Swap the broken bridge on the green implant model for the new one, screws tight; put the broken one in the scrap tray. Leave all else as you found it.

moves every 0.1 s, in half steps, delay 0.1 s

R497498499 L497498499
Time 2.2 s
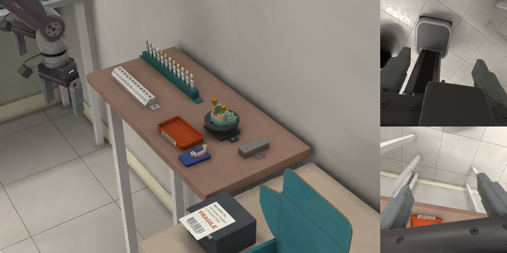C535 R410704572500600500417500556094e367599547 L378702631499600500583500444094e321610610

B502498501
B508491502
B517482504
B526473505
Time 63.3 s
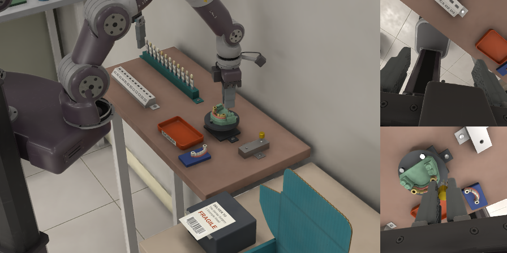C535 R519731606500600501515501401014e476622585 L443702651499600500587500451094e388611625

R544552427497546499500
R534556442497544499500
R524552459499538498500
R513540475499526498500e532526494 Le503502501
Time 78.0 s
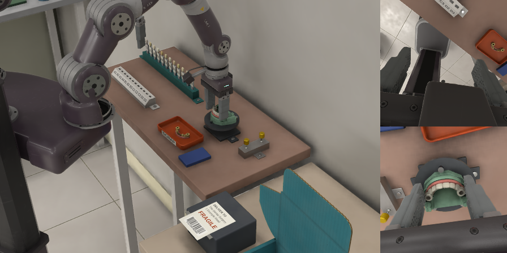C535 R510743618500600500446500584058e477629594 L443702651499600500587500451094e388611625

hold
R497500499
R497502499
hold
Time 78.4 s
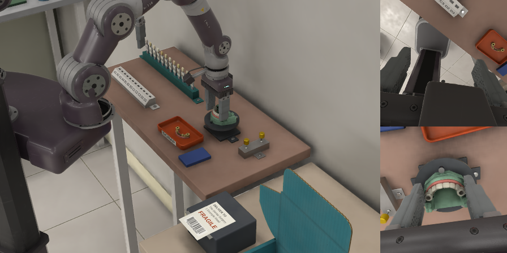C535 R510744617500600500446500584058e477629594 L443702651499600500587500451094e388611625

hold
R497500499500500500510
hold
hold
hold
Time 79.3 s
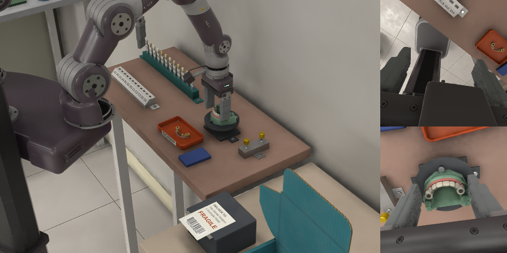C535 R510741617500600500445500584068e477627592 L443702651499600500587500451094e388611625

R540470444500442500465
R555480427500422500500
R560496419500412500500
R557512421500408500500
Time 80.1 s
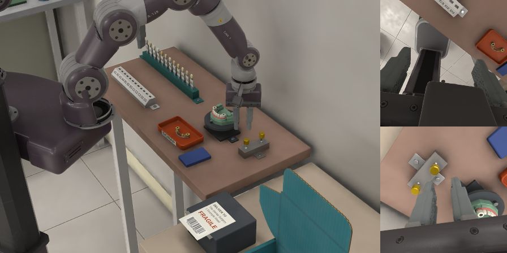C535 R528740593500600501400500500025e486629578 L443702651499600500587500451094e388611625

R504514488499488498500
R500506496
hold
hold
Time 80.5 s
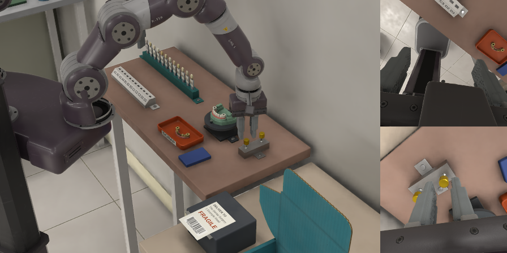C535 R530744590500600500401500484025e489633577 L443702651499600500587500451094e388611625

hold
R497508499
R497518499
R497528499
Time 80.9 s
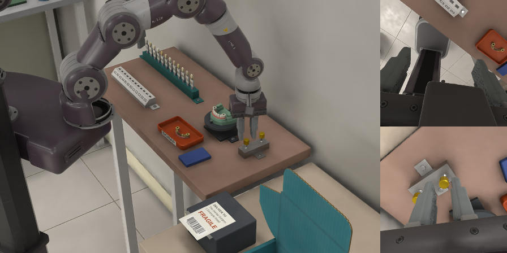C535 R530746590500600500401500484025e490634577 L443702651499600500587500451094e388611625

R494530499
R497524499
R497514499
R497506499
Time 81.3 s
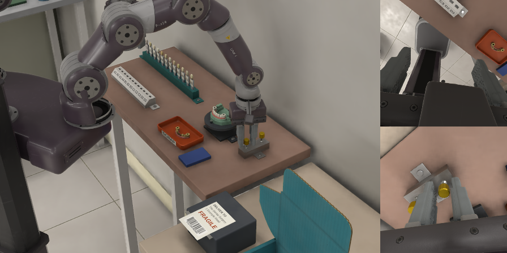C535 R530752590500600500401500484025e491637578 L443702651499600500587500451094e388611625

hold
hold
hold
R497496499500498500475
hold
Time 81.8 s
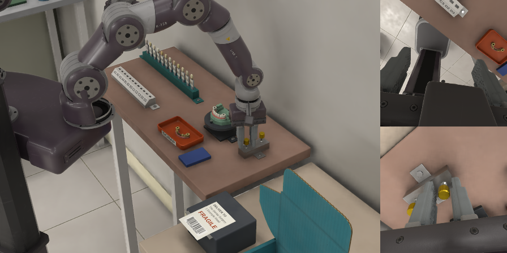C535 R530752590500600500401500484025e492638578 L443702651499600500587500451094e388611625

hold
hold
R496490498
R496478498
R496462500502496499500
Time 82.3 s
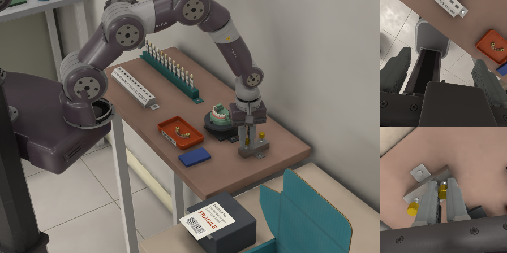C535 R530752590500600500401500484014e492638578 L443702651499600500587500451094e388611625

R493448504500488500500
R486438516500466500500
R477432531500434500500
R467438545500412500500
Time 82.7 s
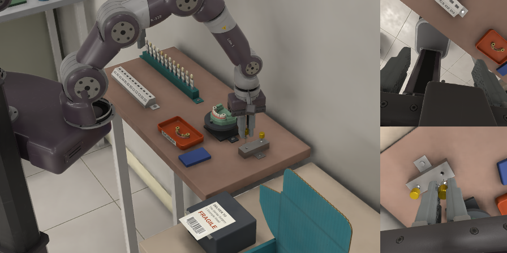C535 R529742591501600500404500472014e487631578 L443702651499600500587500451094e388611625

R460448556501400502500
R454462562501396502500
R452472566501396502500
R451482569501396502500
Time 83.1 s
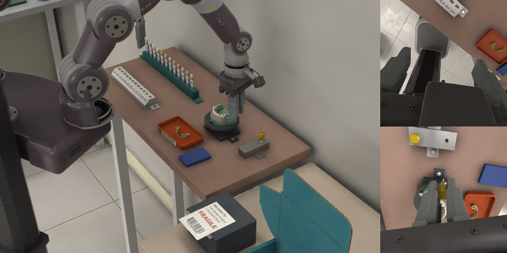C535 R522731602501600500443500418014e479623582 L443702651499600500587500451094e388611625

R450492570501396502500
R454500565502400499500
R460508556503410501500
R469512541501432502500
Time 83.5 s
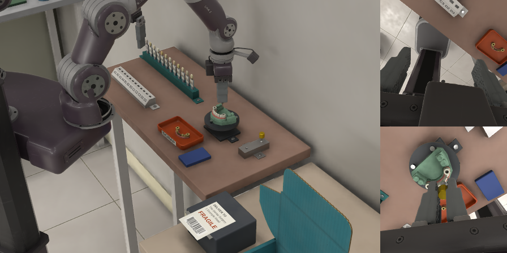C535 R513730617500600499514499401014e473622590 L443702651499600500587500451094e388611625

R478514526501462502500
R487510513
R493502504502498499500
hold
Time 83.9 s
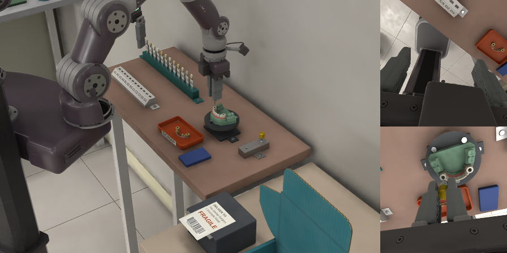C535 R508732623500600500545500411014e472623594 L443702651499600500587500451094e388611625

hold
hold
R497508499
R497518499
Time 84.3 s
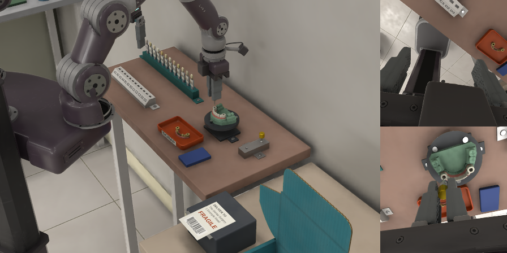C535 R508732623500600500545500411014e472623594 L443702651499600500587500451094e388611625

R496520498
R496516498
R497508499
R498502501
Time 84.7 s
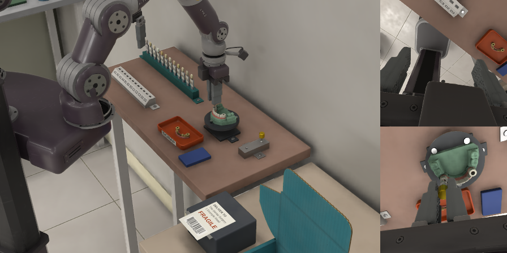C535 R508736623500600500545500411014e473626595 L443702651499600500587500451094e388611625

R496498500
R494498499
R496498498
hold
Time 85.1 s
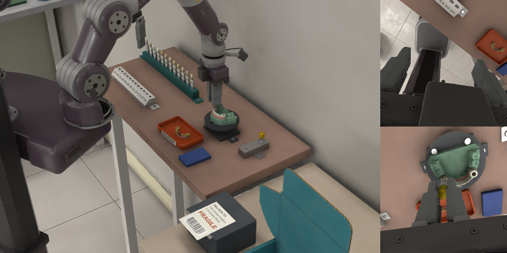C535 R508737624500600500545500411014e473626595 L443702651499600500587500451094e388611625

R498498497
R499500498
R499502498
R497504499e507500507 Le499502503
